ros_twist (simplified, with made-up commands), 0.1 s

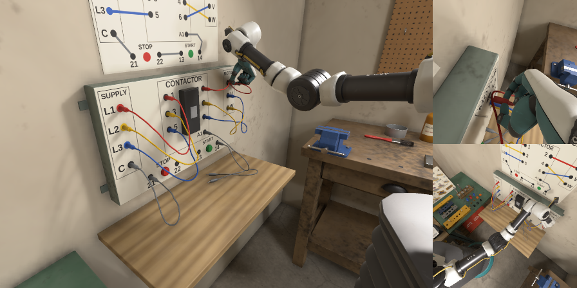R 528 -672 375, 49 2 -87, -42 -87 -26, 1, tips 17 35 106, 19 56 108, 7 45 63, -10 42 56, -22 42 51. Base. Camera 348 306 549, 23 -88 -41, -97 -25 -2

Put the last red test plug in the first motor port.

twist: {linear: {x: 0.021, y: -0.010, z: 0.001}, angular: {x: 0.00, y: 0.00, z: 0.00}}
gripper: {position: 0.000}
thumb: {thumb_x: 0.000, thumb_y: 0.000, thumb_z: 0.000}
index: {index_x: 0.000, index_y: 0.000, index_z: 0.000}
middle: {middle_x: 0.000, middle_y: 0.000, middle_z: 0.000}
ring: {ring_x: 0.000, ring_y: 0.000, ring_z: 0.000}
little: {little_x: 0.000, little_y: 0.000, little_z: 0.000}
cmd_vel: {linear: {x: 0.000, y: 0.000}, angular: {z: 0.00}}
